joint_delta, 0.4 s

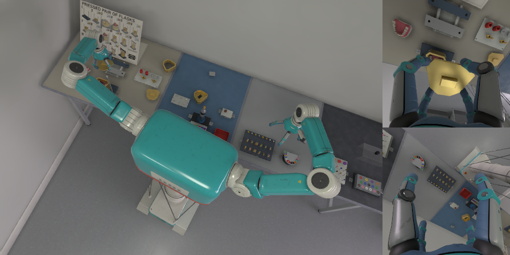R joints -17 135 31 111 -47 82 122, 336 -361 1283, 0 0 -100, 0 100 0, 126, tips 0 -73 123, 72 0 123, 0 72 123, -72 0 123. L joints 15 107 -38 81 -67 72 -35, 309 685 1089, 1 -2 -100, 95 -31 2, 74, tips 0 43 123, 46 0 123, 0 -45 123, -50 0 123. Torso joints 582. Base. Camera -341 -91 2419, 38 10 -92, 47 -88 10

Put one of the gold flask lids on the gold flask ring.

R502497498502499501500500i500500500r500500500 L431580435496628420306485t500487498i468493492m496536489r538493490 B499500500
